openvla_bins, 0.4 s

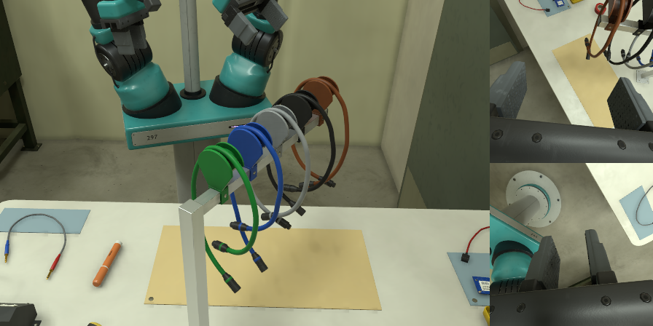R -246 -257 1068, 13 86 49, -47 49 -73, 32. L 38 -269 967, 63 77 -6, -61 44 -66, 93. Camera 758, 1 -83 -56

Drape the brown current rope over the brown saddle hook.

done
